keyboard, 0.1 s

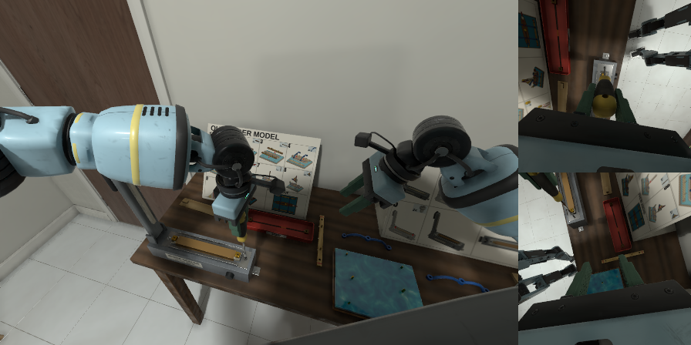R 205 370 325, -44 88 15, 30 -1 95, 50. L -45 416 292, 2 100 -1, -35 -1 -94, 33. Base. Head -10 41. Camera 641, 0 66 76, 100 0 0

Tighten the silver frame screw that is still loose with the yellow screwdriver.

R> z10 L> d1 e5 x33
